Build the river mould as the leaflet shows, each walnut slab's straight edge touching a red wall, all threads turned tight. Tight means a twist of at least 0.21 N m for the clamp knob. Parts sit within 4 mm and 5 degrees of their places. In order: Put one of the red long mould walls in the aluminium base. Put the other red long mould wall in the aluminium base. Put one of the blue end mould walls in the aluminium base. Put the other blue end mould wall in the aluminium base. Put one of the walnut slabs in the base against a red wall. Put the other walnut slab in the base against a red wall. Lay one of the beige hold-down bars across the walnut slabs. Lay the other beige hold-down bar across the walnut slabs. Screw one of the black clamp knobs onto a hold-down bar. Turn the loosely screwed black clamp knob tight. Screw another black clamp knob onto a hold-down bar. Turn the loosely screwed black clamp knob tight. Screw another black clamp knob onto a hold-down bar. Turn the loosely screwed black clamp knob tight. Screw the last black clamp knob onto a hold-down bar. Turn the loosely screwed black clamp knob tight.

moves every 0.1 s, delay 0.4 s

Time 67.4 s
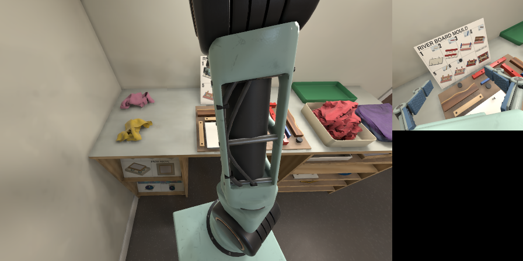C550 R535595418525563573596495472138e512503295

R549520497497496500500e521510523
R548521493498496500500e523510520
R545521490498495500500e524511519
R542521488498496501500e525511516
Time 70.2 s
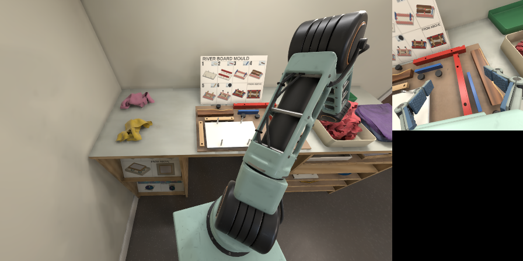C550 R619636396498571570600501503132e560526324

R500507500500501499460
R500502500500500500460
R500501500500500500473
hold
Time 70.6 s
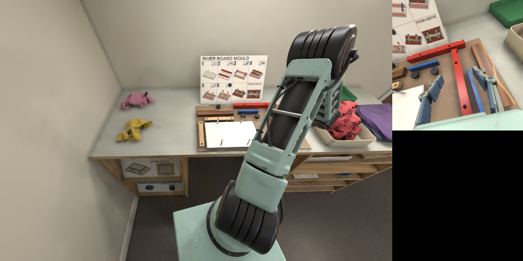C550 R619646397498571571600501502077e563531328

hold
R500505500
R500511500
R500514500
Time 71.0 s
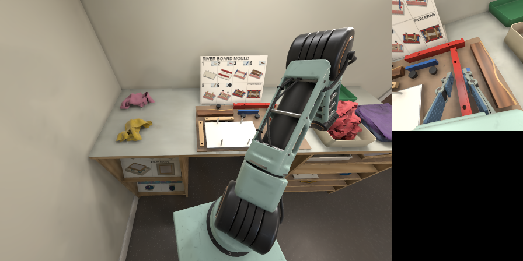C550 R619647397499571571600500502028e564532329

R500513500
R500512500
R500511501
R500506500
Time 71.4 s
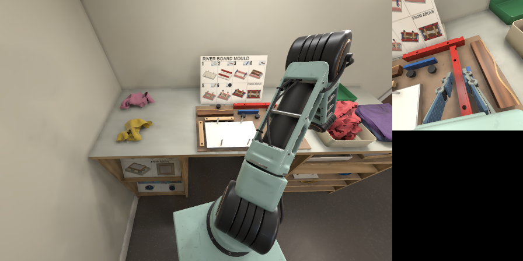C550 R619650397499571571600500501028e564534330

hold
hold
R500500500500500500485
hold
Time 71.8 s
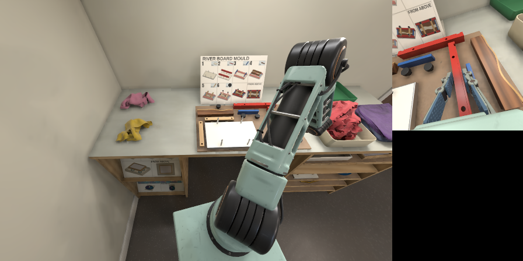C550 R619655397499571571600500502028e566537331

hold
hold
hold
hold
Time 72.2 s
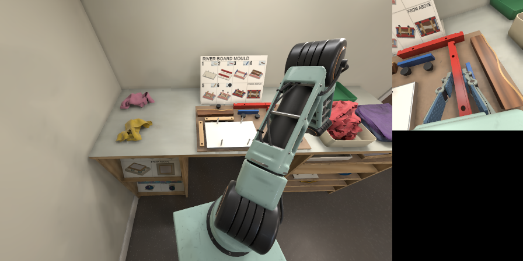C550 R619655397499571571600500501024e566538332

R500488500
R499475500
R496463501500502500500
R491457501500506500500
R480459501500513500500
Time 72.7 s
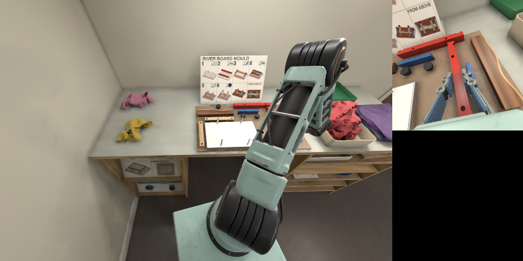C550 R619655397499571571600500501024e567538332

R468465502500520500500
R460475503501524500500
R459485501500524500500
R463491500500523500500
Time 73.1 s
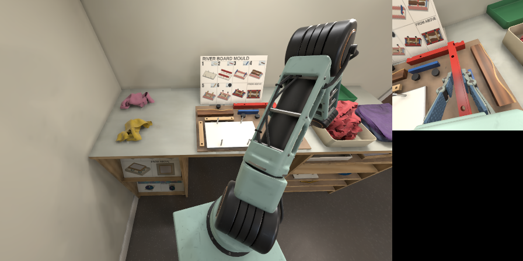C550 R617641397502571571600500497024e559527326

R468493500500520500500
R470494501500518500500
R471493501500518500500
R470492501500519500500
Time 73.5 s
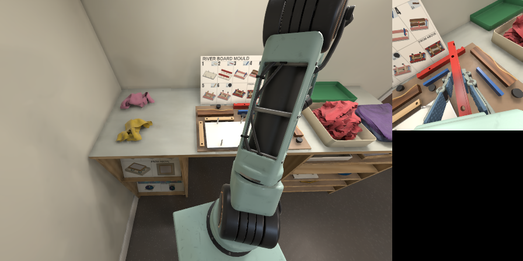C550 R601629397526570566593500463024e538513317

R469491502500519499500
R467490502500520499500
R461489502501525499500e429536496
R455488502501528499500e430545496
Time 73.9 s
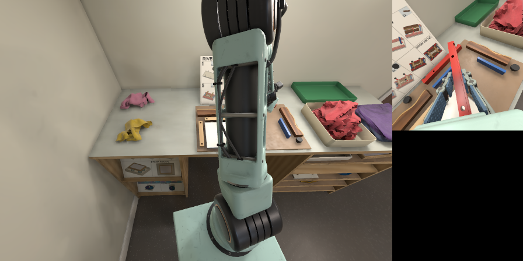C550 R587627397544571555578500438024e514513316

R451488503500529498500e443547499
R456495502500527498500e462544506
R462508502500524499500e475541512
R472520501500518499500
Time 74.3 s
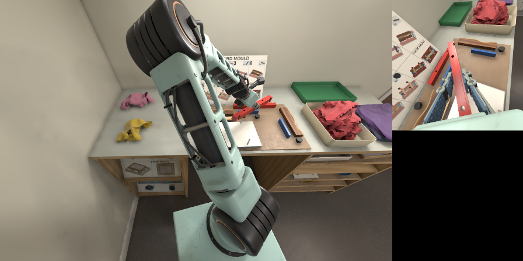C550 R572623396559571538553500415024e485523314

R485527501500510499500
R495529501500504500500
R500525501
R500518500
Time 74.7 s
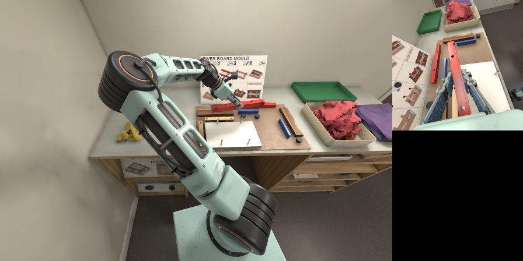C550 R554620397569571513519500402024e467542315

R500509500500500500500
hold
hold
hold
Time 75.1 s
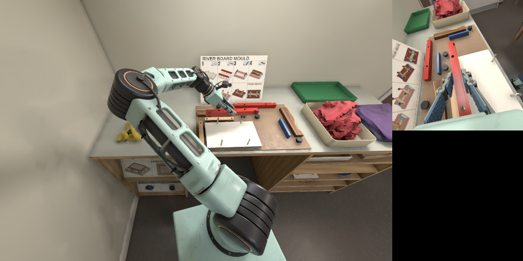C550 R548632397571570503505500400024e465551320

hold
R501503498500501500500
R502508497
R502508498
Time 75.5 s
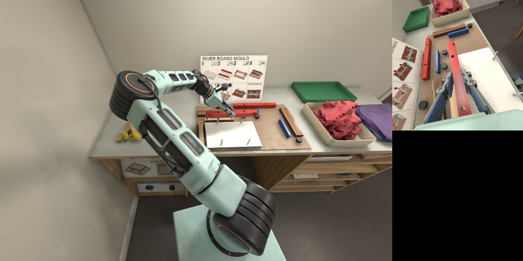C550 R548636397571570503505500400024e465553321

R501506500
R500506500
R500506500e498506501
hold
hold
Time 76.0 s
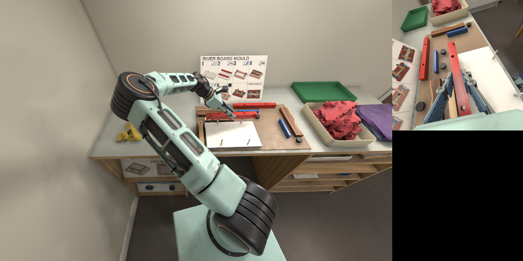C550 R548638396571570503504500400024e465554322

hold
R500507500
R500514500
R500517500
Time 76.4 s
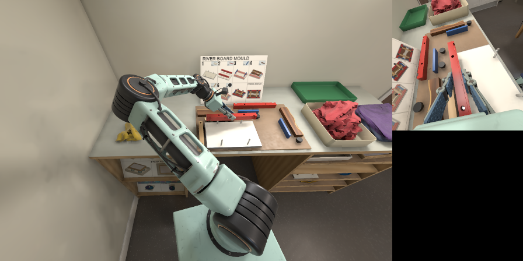C550 R549640396571570503504500400024e464555322

R500517500
R500516500
R500515500500500500512
R500508500
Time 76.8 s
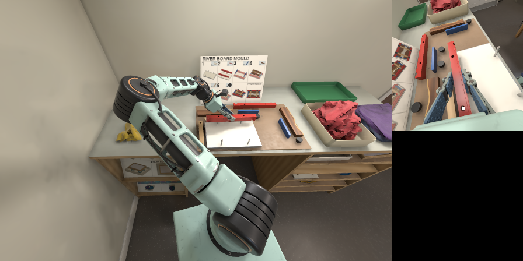C550 R549643396571570503504500400024e464557323

hold
hold
hold
hold
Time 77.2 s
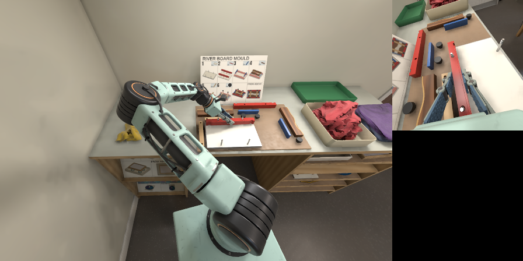C550 R549651396571570503504500400025e464561325

R500490500e500496498
R501478501e501489496
R504467504e504482496
R509463508500500500503e509481500
R520470516e516488510
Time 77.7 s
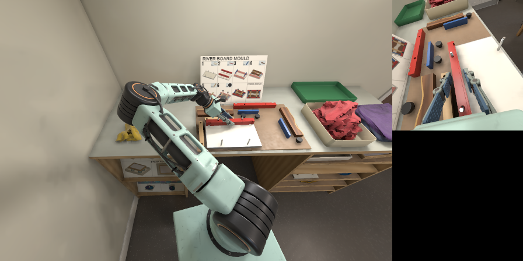C550 R549651396571570503504500400036e464562325

R530480524e524496521
R536492531e529505529
R538500533500500500500e532512532
R538504533e534515531
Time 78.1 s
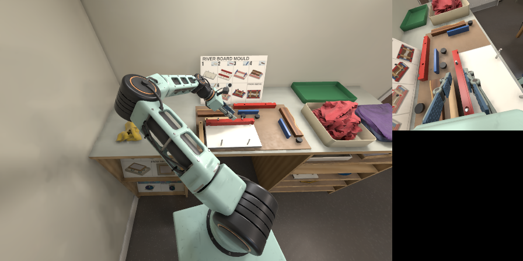C550 R550639398571570503504500400036e466555324

R538505533e537516530
R539506534e540518528
R539506534e543520527
R538506533e545520523
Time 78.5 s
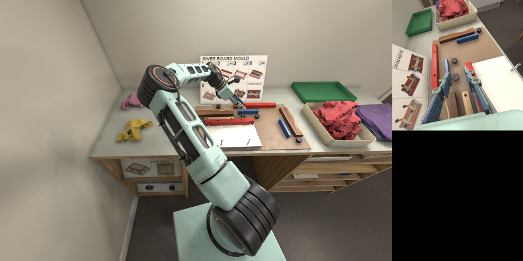C550 R565634411571571502503499400039e478556335

R537508533501499501500e548524520
R530516527
R520524518
R510525510
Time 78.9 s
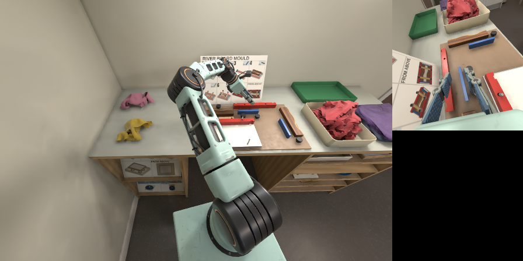C550 R582635426571571501503499400039e496564348

R503521505
R500511502
hold
hold
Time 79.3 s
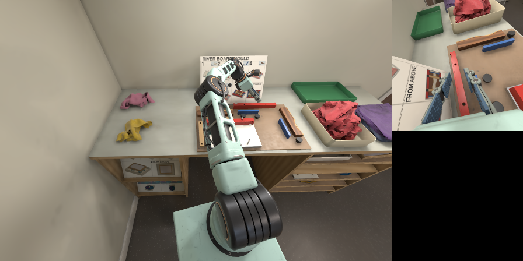C550 R595642437570571501503499400039e515576355

hold
R499506501
R499511501
R500512500
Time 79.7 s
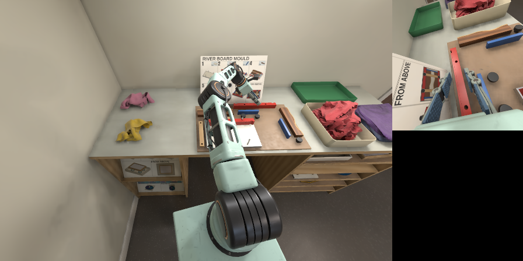C550 R596648438570571502504500400039e517580356

R500510500
R500510500
R500511500
R500509500
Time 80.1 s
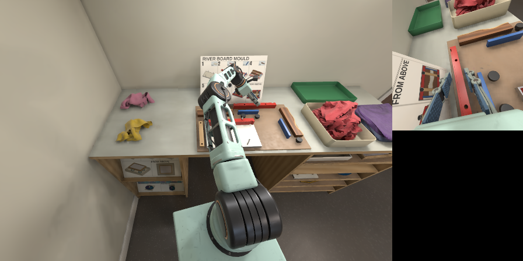C550 R596649438570571503504500400039e517581356

R500508500
R500505500
hold
hold
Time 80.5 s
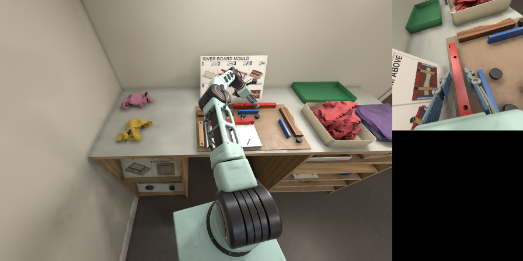C550 R596654438570571503504500400039e518584356

R500500500500500500474
hold
hold
hold
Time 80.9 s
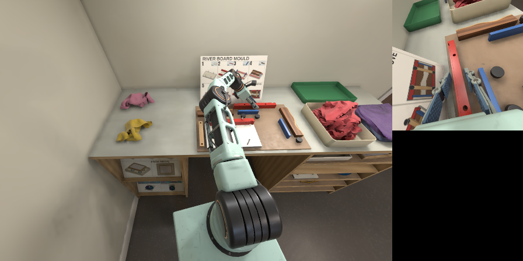C550 R596657438570571503504500400039e518585357

hold
hold
hold
hold
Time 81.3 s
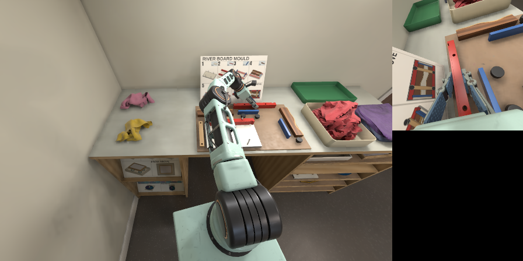C550 R596657438570571503504500400024e518585357

R500489500
R500477500
R499464498
R497458495
R491459486e474469491
R485466475e462466486
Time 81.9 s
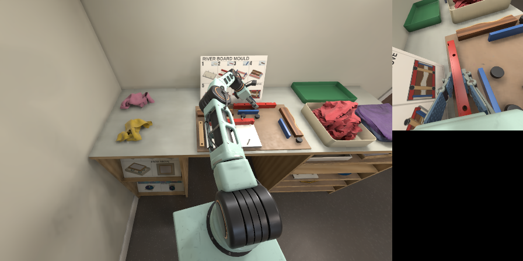C550 R596657438570571503504500400024e518584356

R478477465
R475489458
R474496455
R473498455
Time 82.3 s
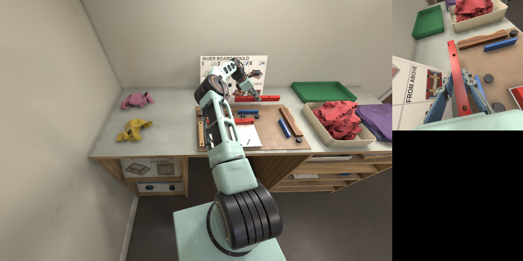C550 R594639436570572503504500400024e511572354

R472498455e462482471
R472499455e464485469
R473499454e467485467
R474499455e470485466
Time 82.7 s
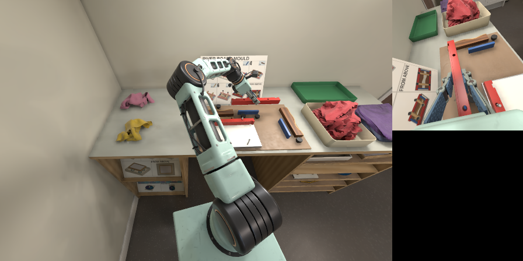C550 R586633420570571504505501400024e492557344

R473498455499500500500e472486464
R473498455
R473499454
R473499455
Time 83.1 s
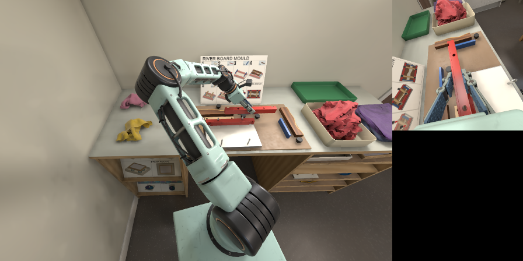C550 R572632398570571504505501400024e476548330

R473500457
R476501461
R484508474e485504477
R492513488e489510493
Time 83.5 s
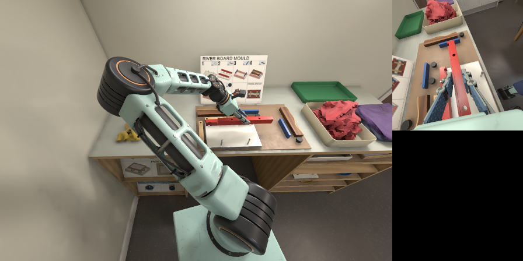C550 R561632377570571504506500400024e465542312

R497510497e496507501
Re500501501
hold
hold
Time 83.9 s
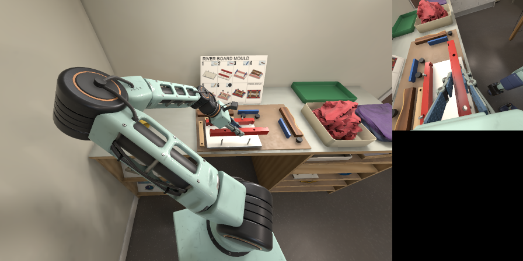C550 R551633361570571504505500400024e457540297

R500505499
R500511498
R500510499
R499507500
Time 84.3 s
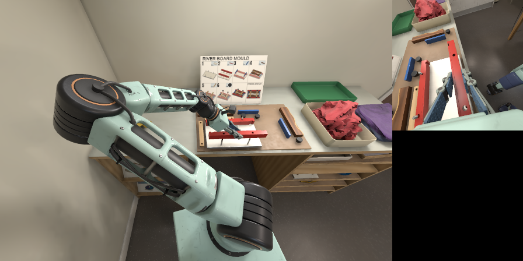C550 R550636360570571503505500400024e456541297

R499506500
R500505500
hold
hold
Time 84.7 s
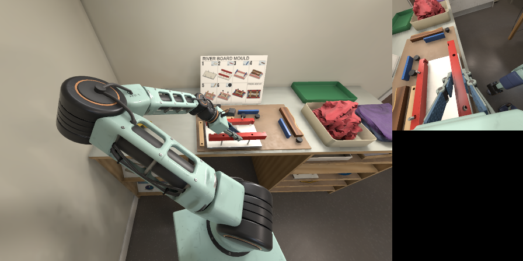C550 R550639359570571503505499400024e456543298

hold
R499507500
R500514500
R500517500
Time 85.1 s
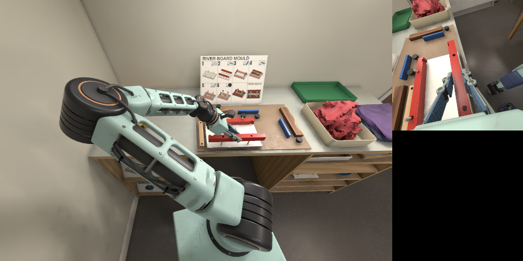C550 R550641359570571503505500400024e456544299

R500517500
R500516500
R500515499500500500512
R500509499
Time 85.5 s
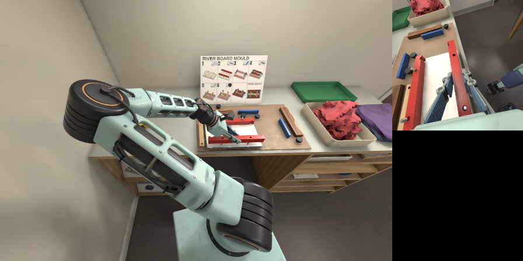C550 R550645359570571503505499400024e455546301

hold
hold
hold
hold
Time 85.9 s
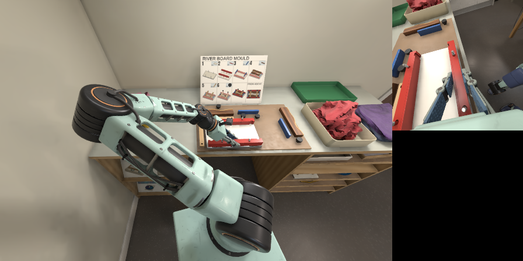C550 R550652359571571503505499400028e455550304

R500489500
R500476501e501487489
R501466501e503481485
R503460504e506478486
R509461514500500501500e511479497
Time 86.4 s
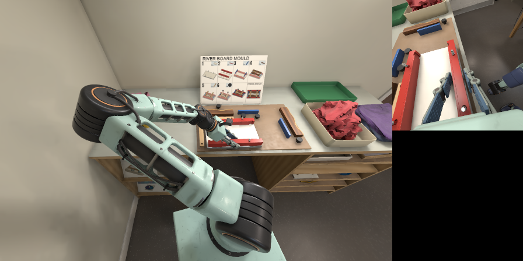C550 R550652359570571503505500400036e455551304

R515466525500500501485
R522479535500500502500
R526491541500500503500
R528497545500500503500
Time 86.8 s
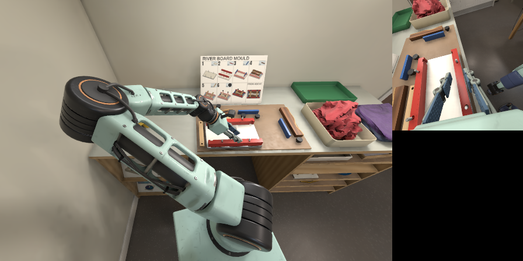C550 R551639360570571503505500400036e457542299

R528500547500500503500
R529501547500500503500e532509541
R529501546501500504500e533511538
R528501546501500504500
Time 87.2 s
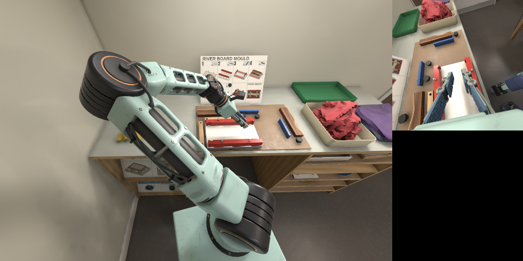C550 R559629374567574503505500400021e466537309

R527501546501499504500
R527504545501499504500
R526507543501499503500
R521516535501499503500
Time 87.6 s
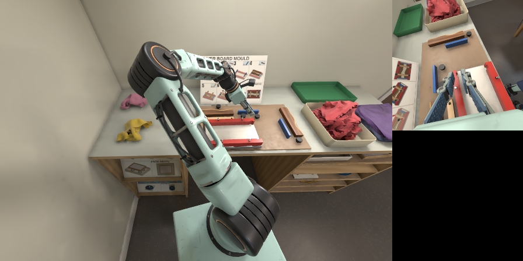C550 R572629395563577501504499400021e481541328

R515525526
R509529516501499501500e512524514
R503530509
R500526504
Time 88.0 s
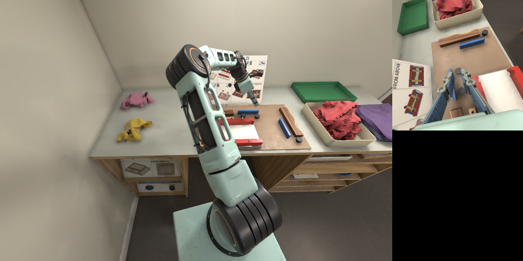C550 R582630412559580501503499400021e498548342

R500521501
R500512500
hold
hold
